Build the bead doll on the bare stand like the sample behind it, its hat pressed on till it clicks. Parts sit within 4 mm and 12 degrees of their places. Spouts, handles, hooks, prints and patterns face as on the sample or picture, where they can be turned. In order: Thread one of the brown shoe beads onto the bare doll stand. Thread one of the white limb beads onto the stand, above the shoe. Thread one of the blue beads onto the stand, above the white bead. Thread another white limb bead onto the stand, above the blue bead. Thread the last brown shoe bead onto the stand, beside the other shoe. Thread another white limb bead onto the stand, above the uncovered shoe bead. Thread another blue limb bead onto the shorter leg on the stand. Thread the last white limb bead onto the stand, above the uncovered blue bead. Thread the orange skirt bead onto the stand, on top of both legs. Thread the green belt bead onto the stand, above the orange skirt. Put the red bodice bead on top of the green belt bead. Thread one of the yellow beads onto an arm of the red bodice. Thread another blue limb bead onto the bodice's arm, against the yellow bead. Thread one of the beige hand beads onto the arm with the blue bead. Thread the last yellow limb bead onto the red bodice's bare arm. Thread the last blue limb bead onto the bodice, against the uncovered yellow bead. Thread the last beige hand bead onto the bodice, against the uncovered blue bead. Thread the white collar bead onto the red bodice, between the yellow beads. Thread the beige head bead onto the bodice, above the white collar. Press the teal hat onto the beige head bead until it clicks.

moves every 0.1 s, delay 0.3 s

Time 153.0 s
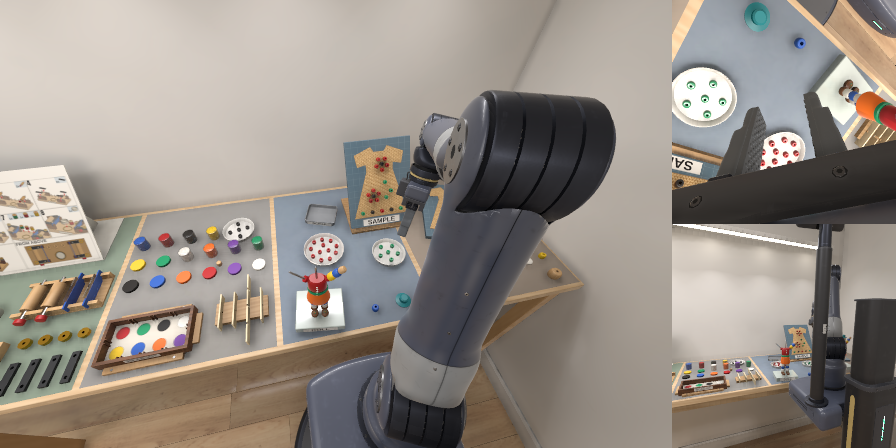C548 R546623358483594470464466413036e540533299

R560509525508489493500
R561509522507489493500
R562509519507489492500
R562509515507489492500
R564509511506488492500
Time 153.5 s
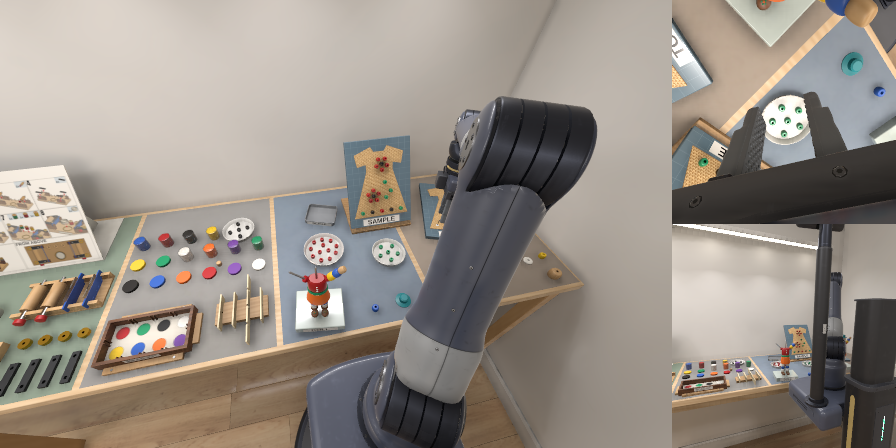C548 R578628373499598482480482404036e550539310

R563509507506488492500
R563508503506489491500
R564508500505489491500
R564508497504489491500
R564508494504489491500
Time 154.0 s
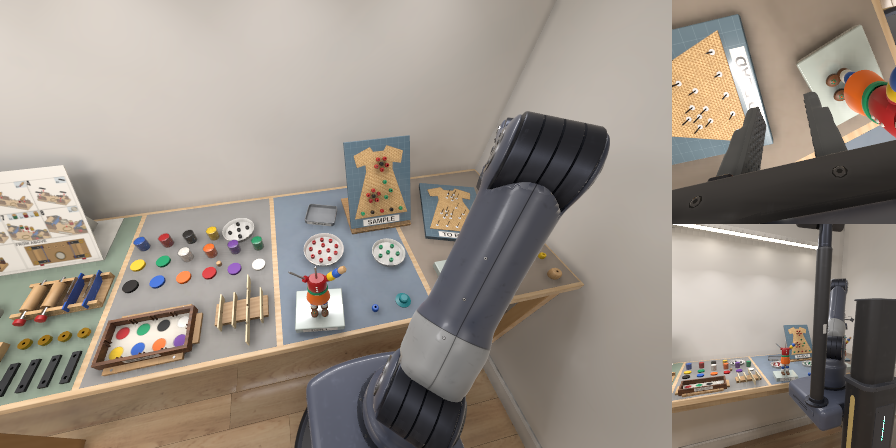C548 R612633379515599495499495400036e562545314

R561511493504489490500
R559517493504489490500
R556526493504489490500
R550533493503489490500
R538541495502491491500
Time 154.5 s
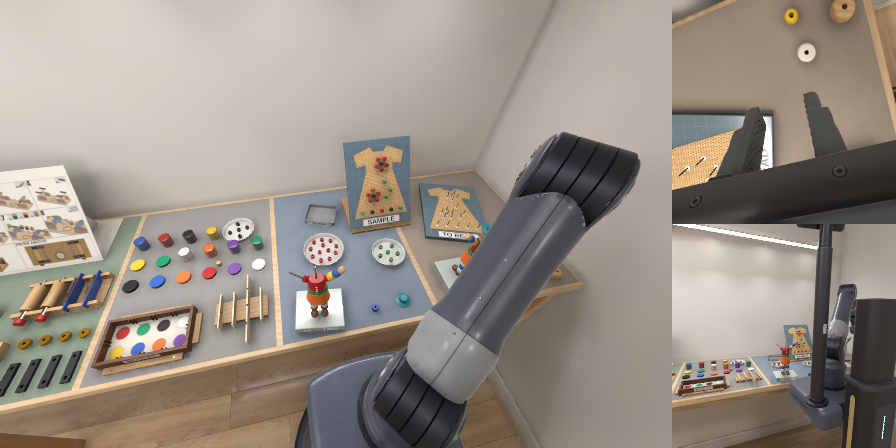C548 R647640377530595506520500402036e576553314

R527545497502493493500
R515541499502495495500
R507534499
R501524500
R500516500500500499500
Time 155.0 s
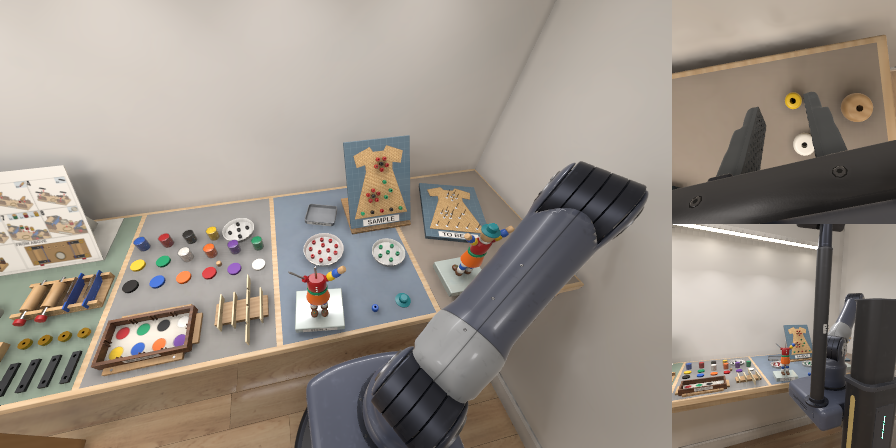C548 R666661375541590516534501406036e588565316

R499507500
hold
hold
hold
hold
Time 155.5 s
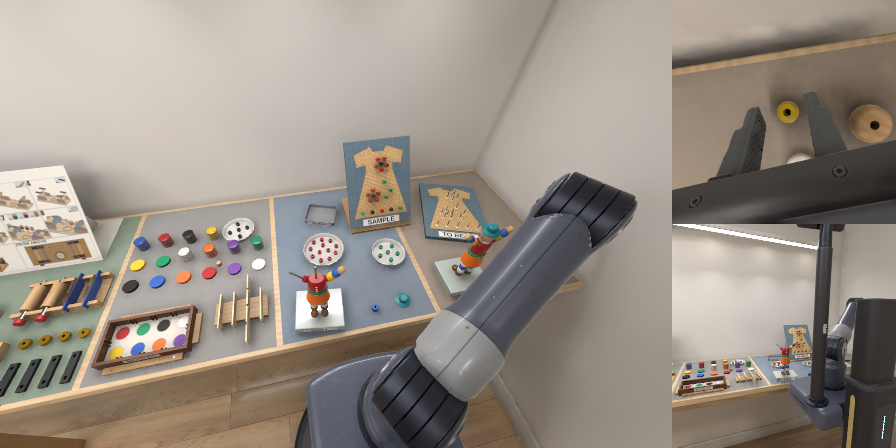C548 R667669375542589516535500406036e590569318

hold
R498499499
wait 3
R501504500
R502509500500500500496
R502512500
R500511500
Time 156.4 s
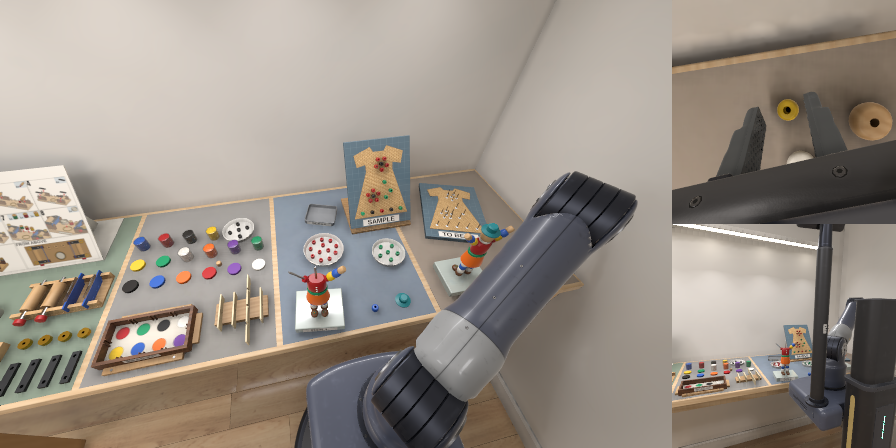C548 R666669375542589516535500406036e590569318

R499507499
hold
hold
R499499500500499500479
hold
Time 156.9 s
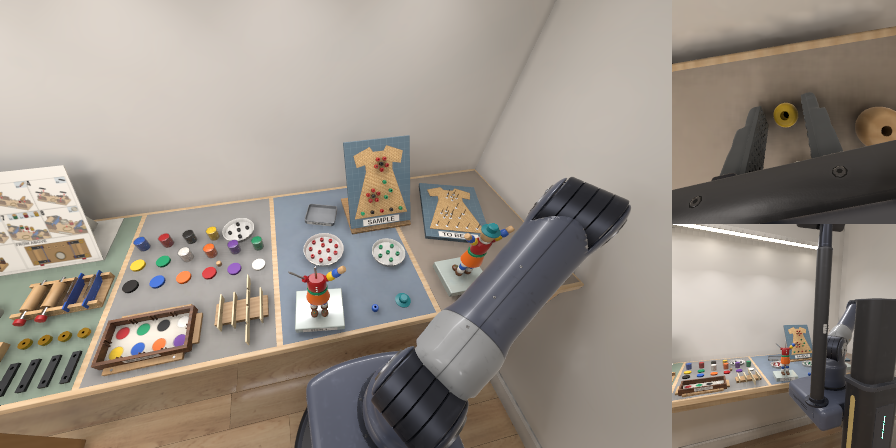C548 R667675375542589516535500406032e592572319

hold
hold
hold
hold
R500492499
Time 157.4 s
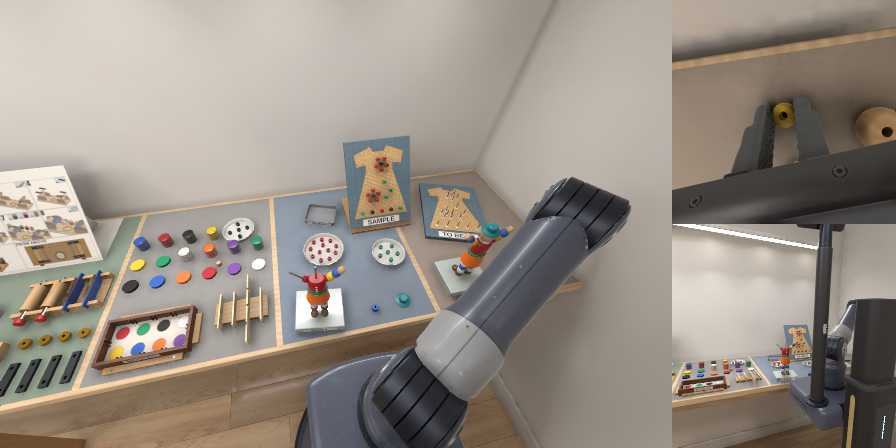C548 R667675375542589516535500406019e592572319

R499485499
R496477500
R491470502500500499500
R480462506500498498500
R467461510500496498500
R455465514499495497500
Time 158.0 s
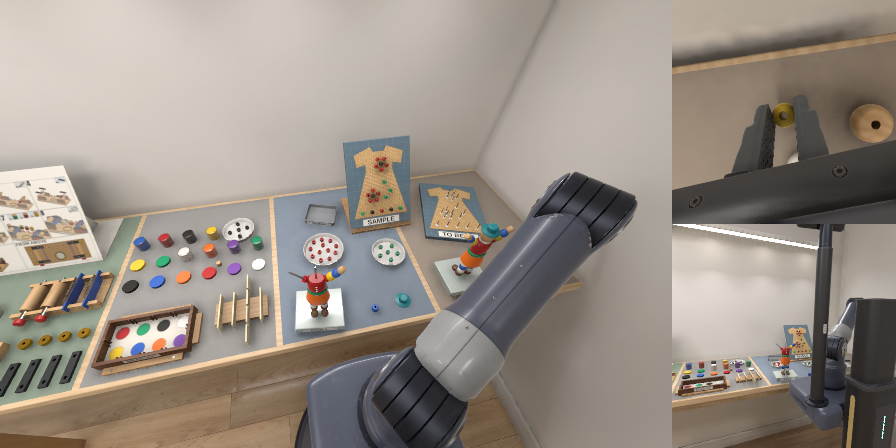C548 R665665376543589516535500406019e588566317

R448472516498493497500
R443478518499492496500
R442484519499492495500
R442488518499492495500
R441490517498492495500
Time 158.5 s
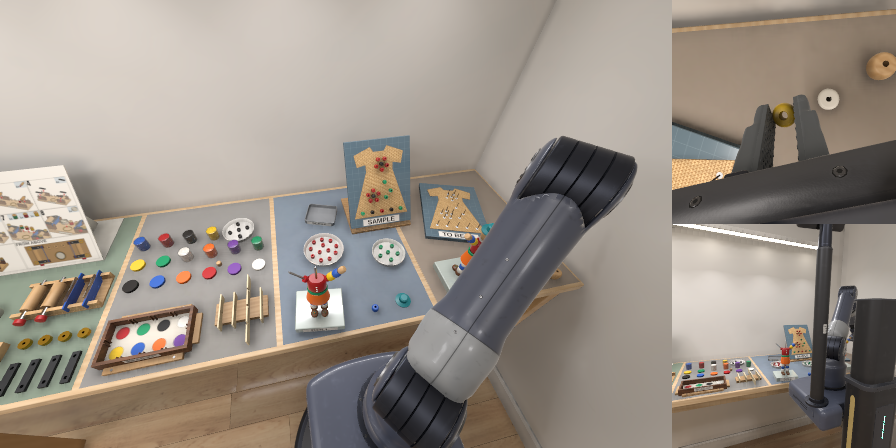C548 R641648383546586520545497411019e571550315

R439490515498491495500
R441490512498492495500
R440490509498492495500
R439490507498492495500
R438490504498492495500
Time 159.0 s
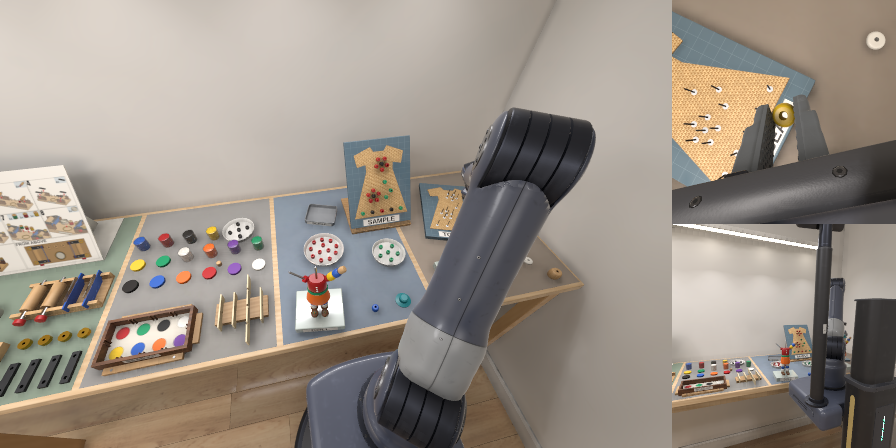C548 R608642392552582525558488419019e552542314

R438489501498492495500
R439489497498492494500
R440489494498492494500
R440489490498492494500
R441489487497493495500
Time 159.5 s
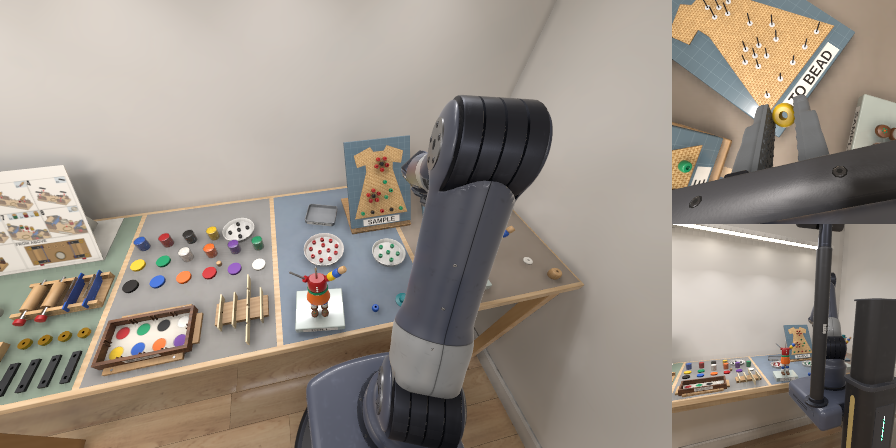C548 R574636393556577531568479430019e537537309

R442489484497493495500
R442490480497493494500
R444489477497493494500
R445489474497493494500
R447490470497494494500
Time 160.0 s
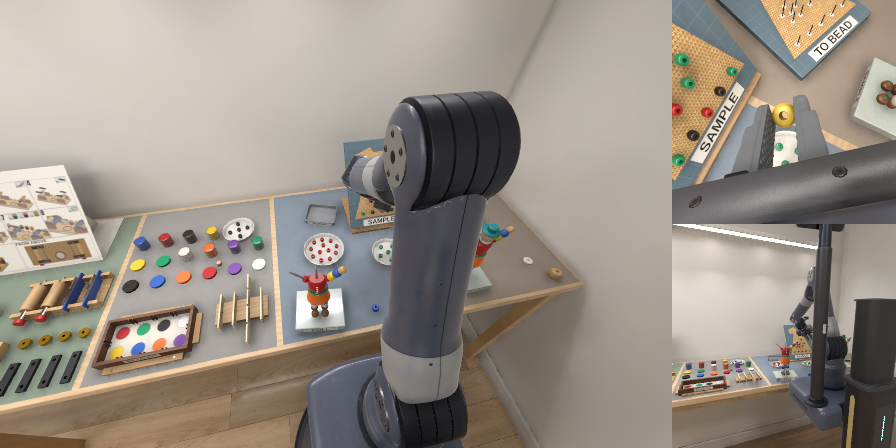C548 R541630384560571536574468441019e524533300

R449490468496494493500
R450490466496494493500
R452490464496494494500
R454490461496494494500
R455491458496494493500
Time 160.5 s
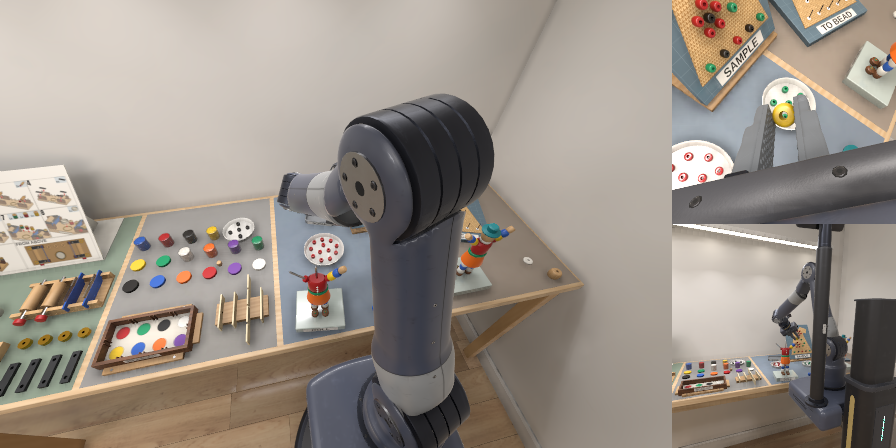C548 R512624367565564541575455452019e515532291

R456491457496494493500
R458491457496495493500
R458491455496495493500
R458492456496495493500
R460492457496496495500
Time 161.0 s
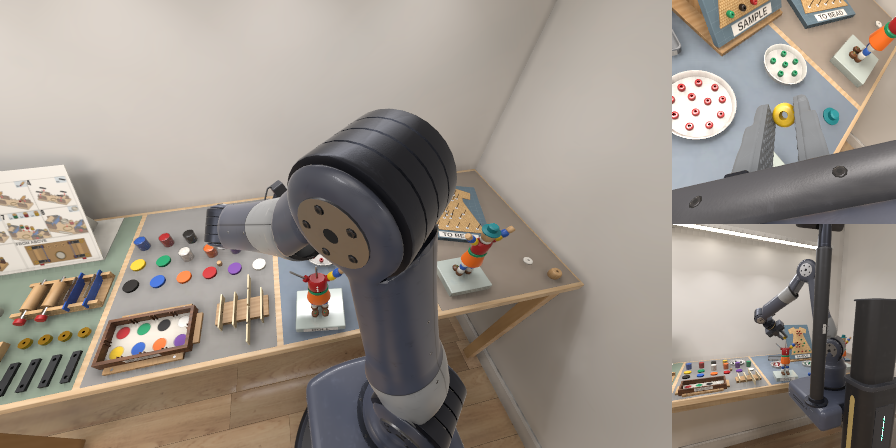C548 R487619344568558546573442464019e506532283

R465495461497498496500
R480505473498499497500
R497515487
R508517496499500500500
R510512500
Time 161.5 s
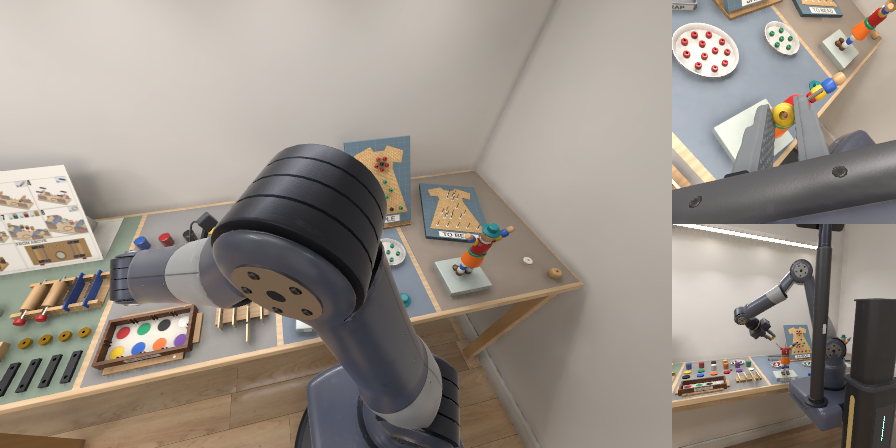C548 R469616322570553548570434472019e496535277

R507506501
hold
R501500500
hold
R501500500
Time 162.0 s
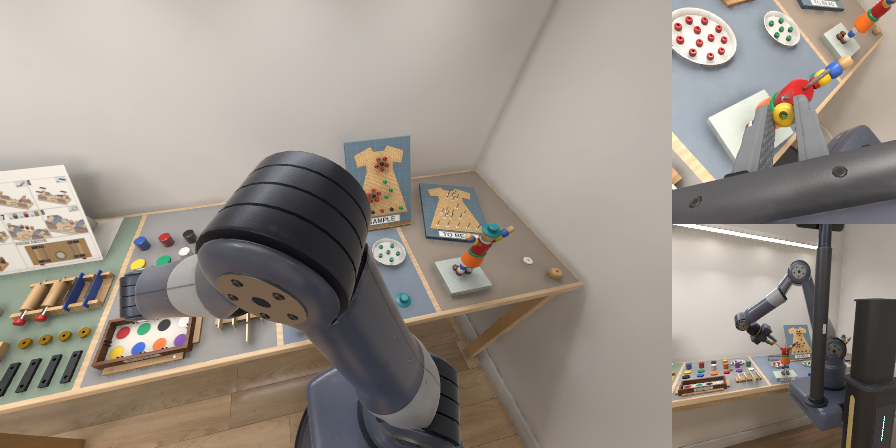C548 R471622321570553548570434472019e495536277

hold
R502500500
hold
R502500501
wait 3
R502499504
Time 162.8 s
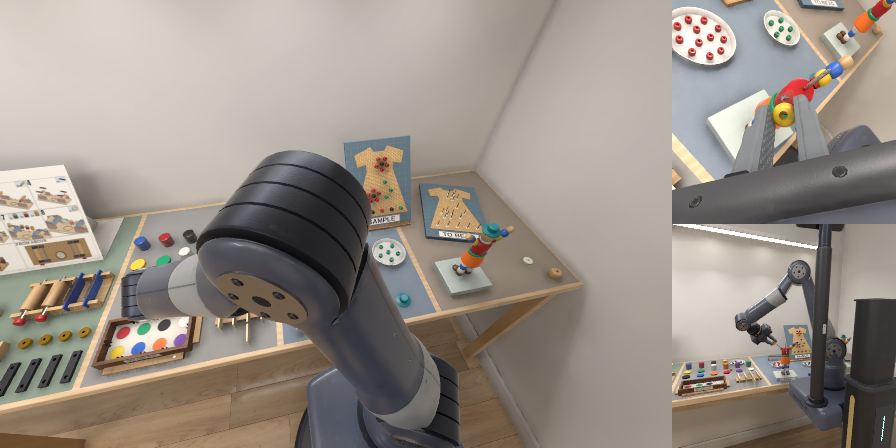C548 R472622321570553548570434472019e495536277

R503498507
R503498508500499500500
R502499507
R503500504
R504502501
R506504500
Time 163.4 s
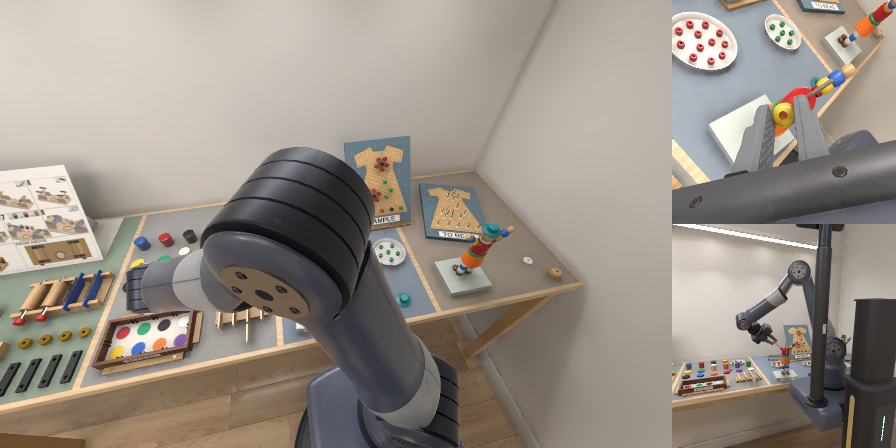C548 R473621325570553548570434473019e495536278

R507506500
R509507500
R510509500
R511510501
R512511501500499500500
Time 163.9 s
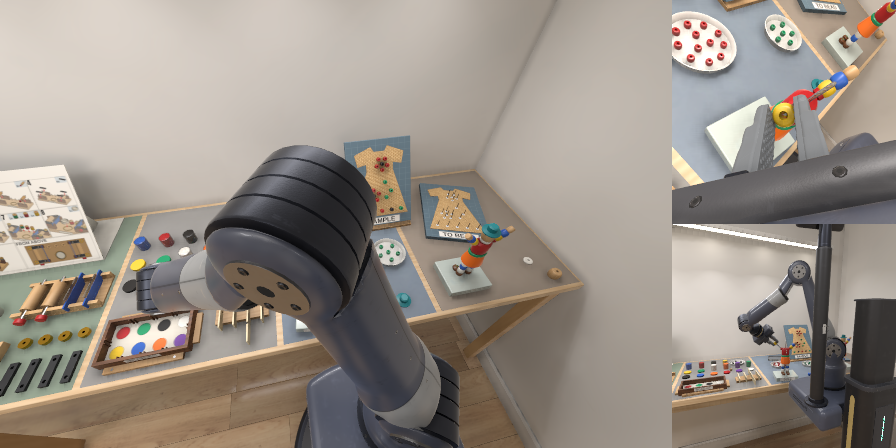C548 R475624325570553548570434473019e495536279

R511509500
R508507500500499500510
R505503500499500500506
hold
R501500500500500501500
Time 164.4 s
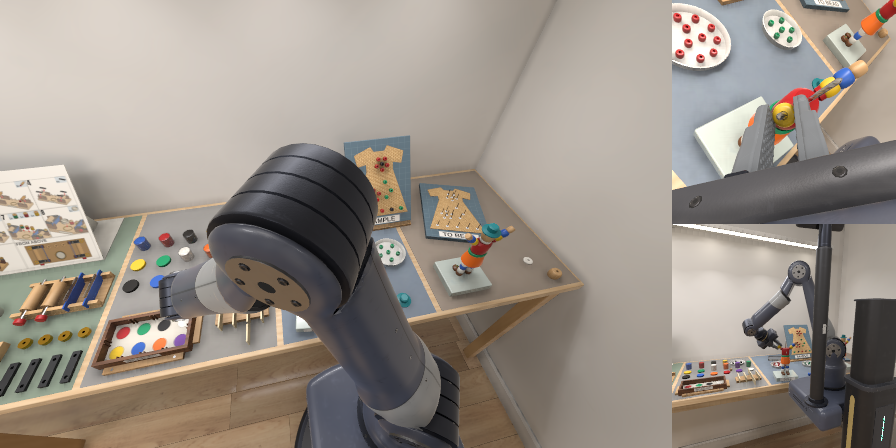C548 R481629325569553549570433474023e495536279

hold
hold
R496495498
R490489496
R484483494500500501500
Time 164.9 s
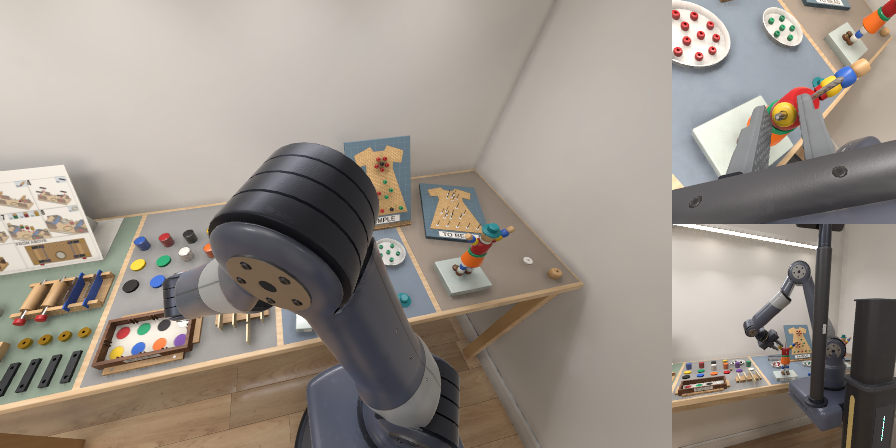C548 R481630325569554549570434474025e496536279

R484480496499501503511
R500487513497502508500
R520499532495503514500
R533508542494504518500
R538513544493504519500
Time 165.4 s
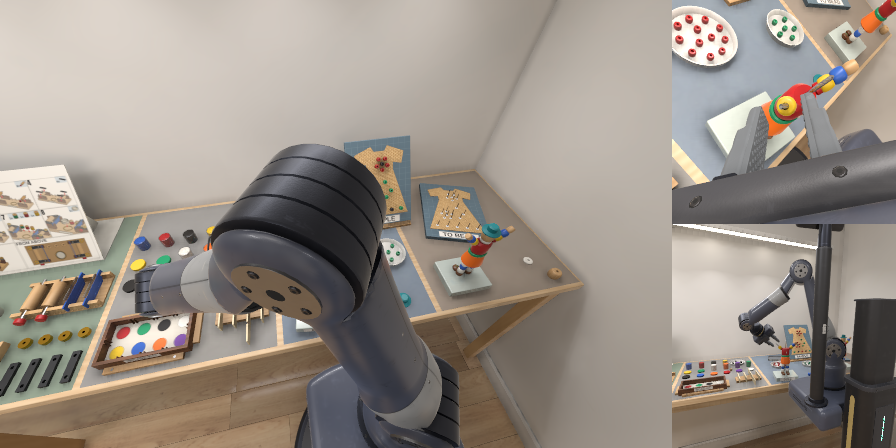C548 R475622326566559547574437474036e500534278

R544516538492505520500
R550518529492505520500
R556518513492505520500
R557518497491506519500
R555517480491506518500
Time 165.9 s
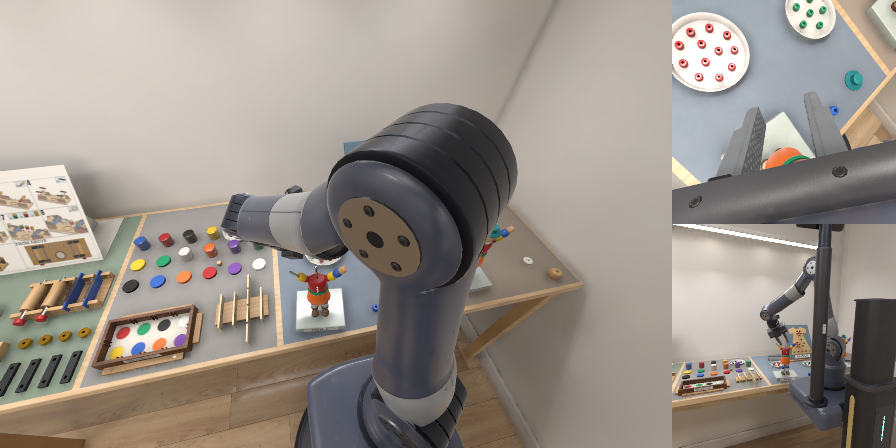C548 R497630347544585530589463474036e519529281

R550517468491506518500
R543523461490507518500
R533533462489507517500
R515545472492505512500
R501553482495503508500
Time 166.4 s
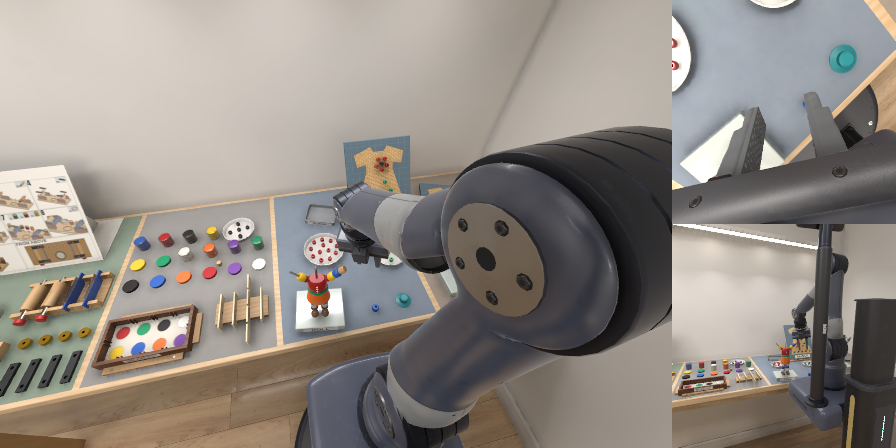C548 R525640337513599509594490468036e532527269

R496548491
R497537496499500501500
R498526498
R500517499
R500508500
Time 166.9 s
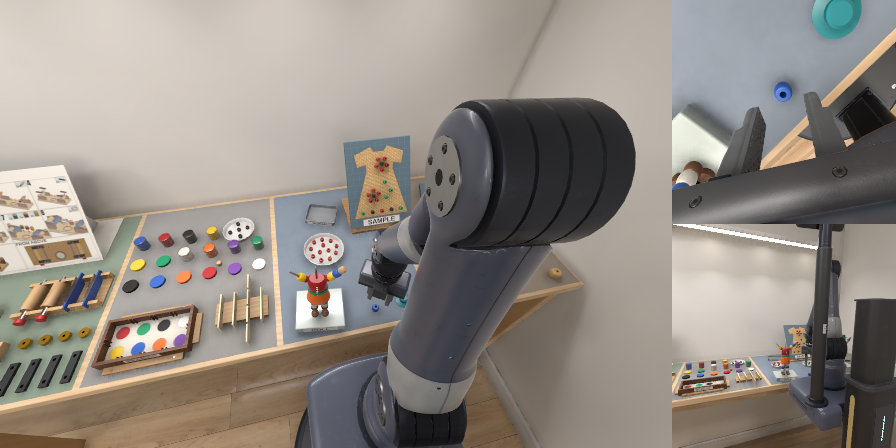C548 R528665328500600500593500463036e531530291

R500502500
hold
hold
hold
R500505500
R500510500500500500496
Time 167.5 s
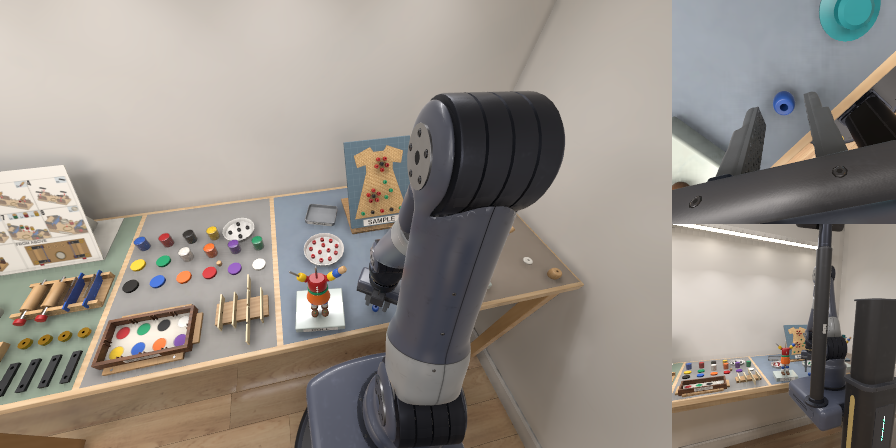C548 R528670328500600500593500463036e531532297

R500512500
R500511499
R500506499
hold
hold
R501500500500500500478
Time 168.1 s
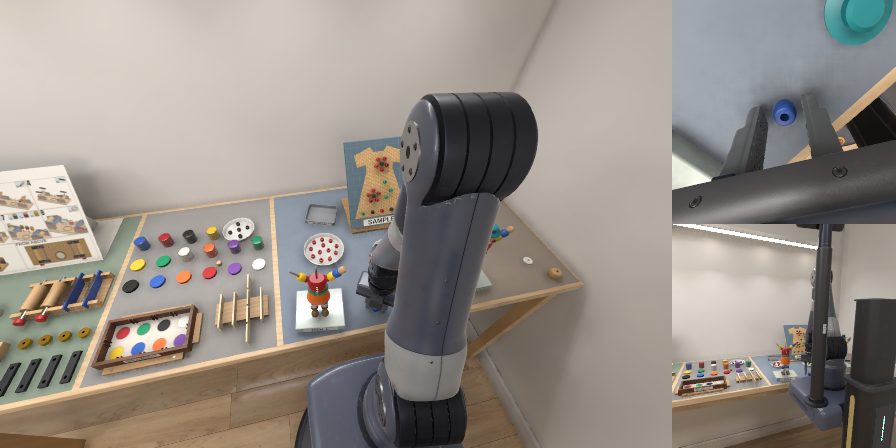C548 R528675328500600499593500463032e530535304

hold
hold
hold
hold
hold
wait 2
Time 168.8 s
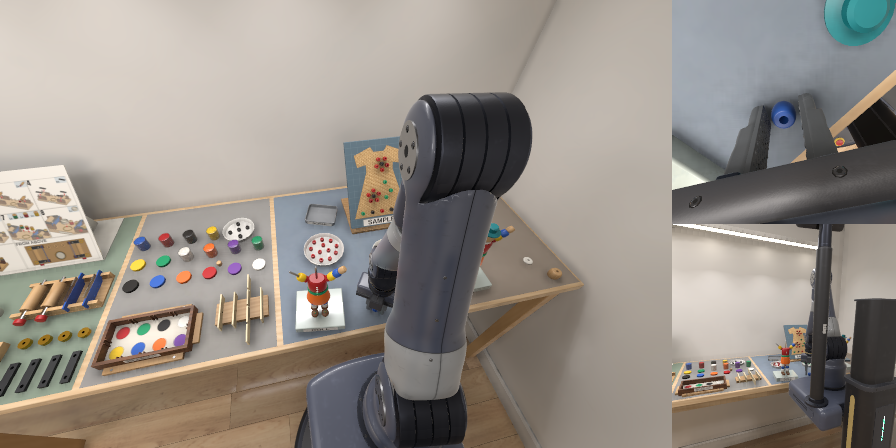C548 R528675328500600500593500463020e530535305

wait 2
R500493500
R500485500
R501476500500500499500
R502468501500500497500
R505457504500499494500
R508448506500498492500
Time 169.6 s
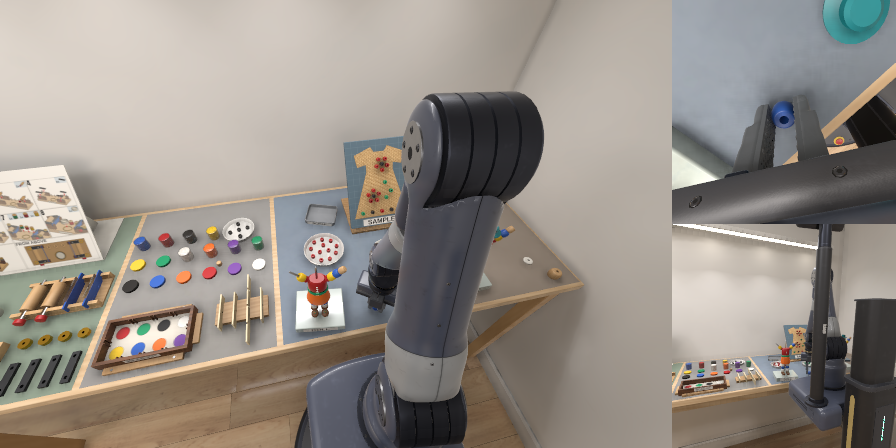C548 R528671328500600500593500463019e531531296

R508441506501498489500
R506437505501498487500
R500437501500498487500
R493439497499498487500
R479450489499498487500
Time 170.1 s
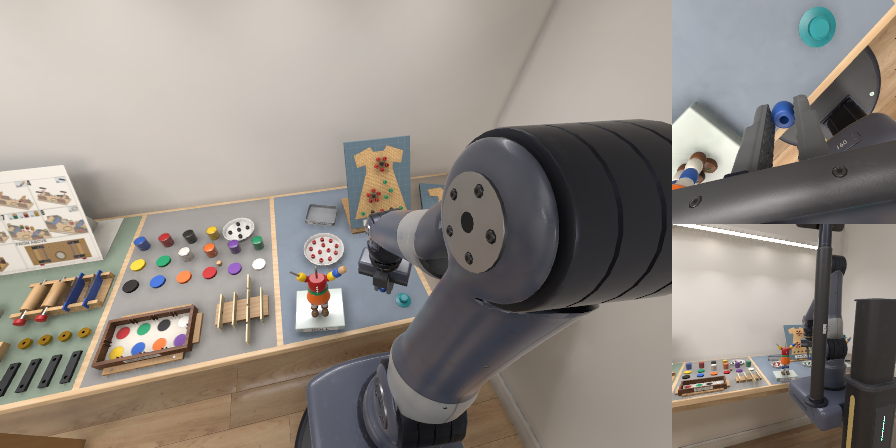C548 R531643331515599502593486466019e533527266

R465462481500498487500
R454480476500498488500
R447494476499498488500
R443500483498498487500
R440501490499499487500
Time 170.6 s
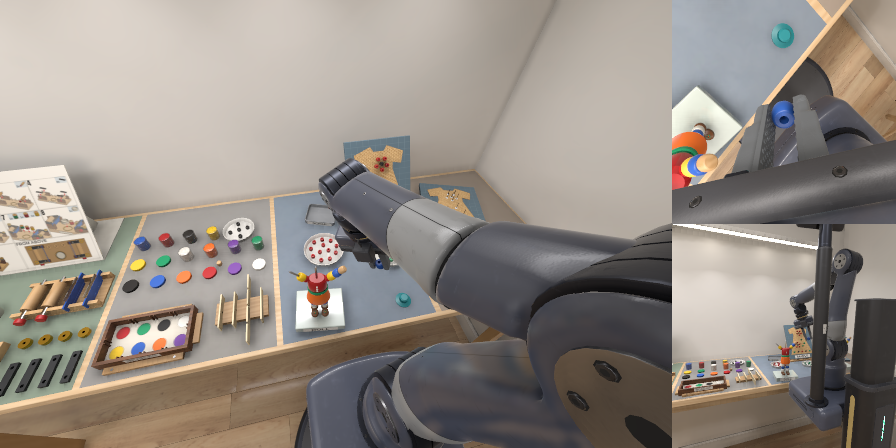C548 R519616324539592505588465468019e540527258

R439501499499499488500
R440501507499498488500
R440502512499498488500
R448504513499499490500
R470511509499499493500
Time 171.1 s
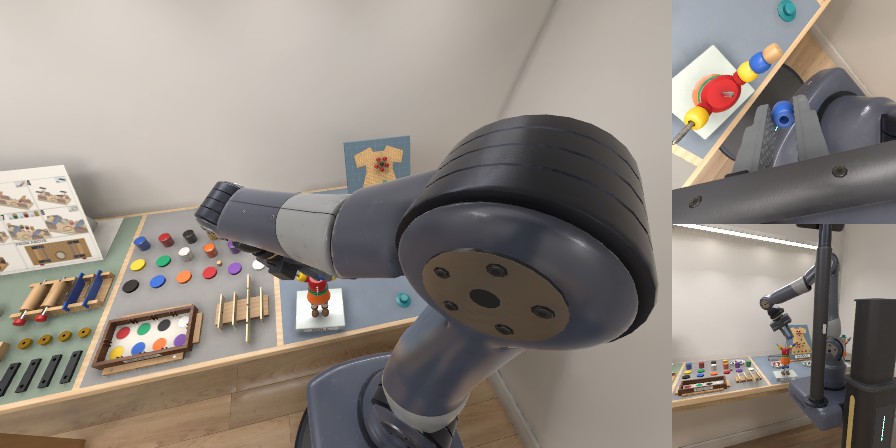C548 R488614318560580506578444471019e514529278

R493518505500499496500
R506517502
R509513501
R506507500
hold
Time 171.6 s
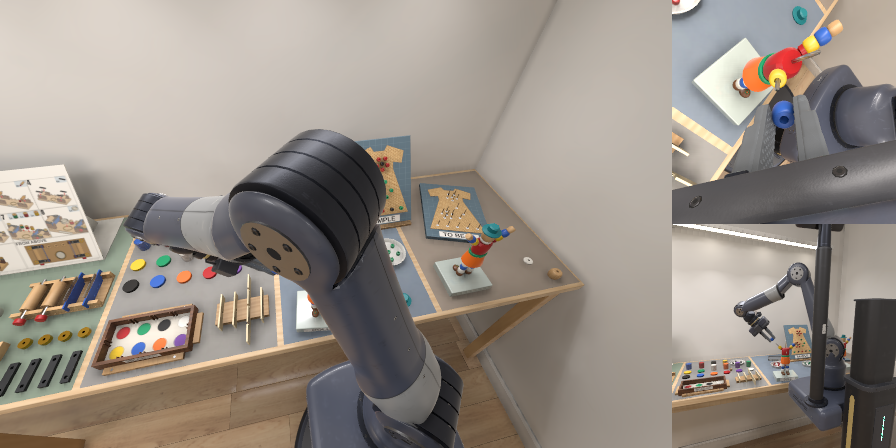C548 R471620322571570507569433473019e496536285

hold
R502499501499500500500
R503499503
R504499505500501500500
R504499506500501500500
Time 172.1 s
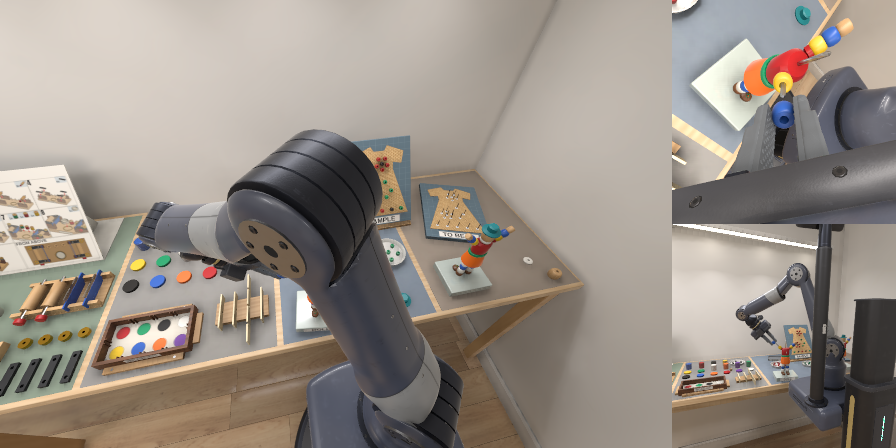C548 R472622322571571507569433473019e496536286

R504501504
R504503501
R506504500
R508505500
R508506500
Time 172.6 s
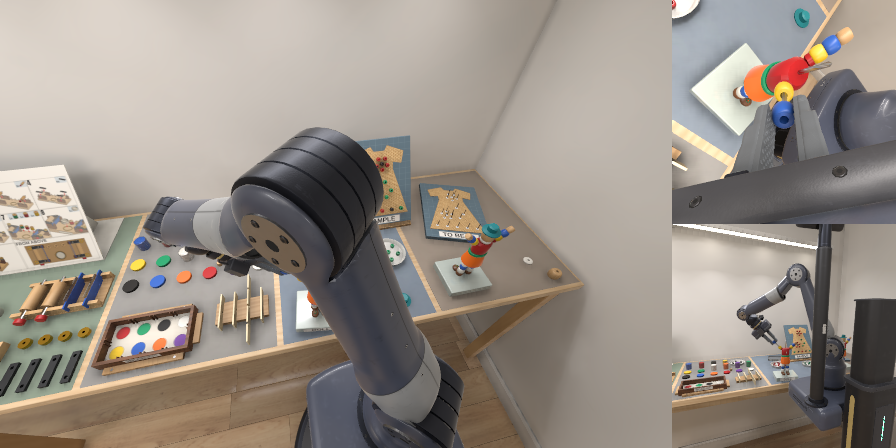C548 R474623324571570506569433473019e497537287

R508507500500499500500
R509507500
R508506500500499500510
R505503499500500500506
hold
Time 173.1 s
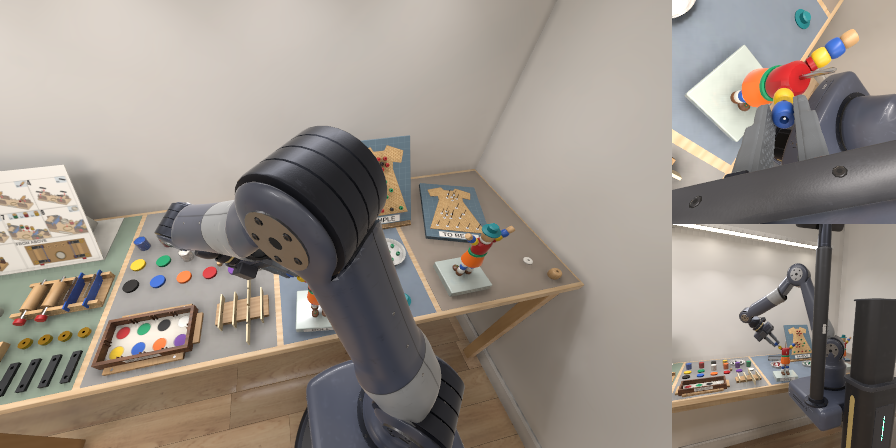C548 R477626324571570506569433473019e498536287

R501500500
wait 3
R497495500
R492491500
R484490502500499501500
R477493506501499502507
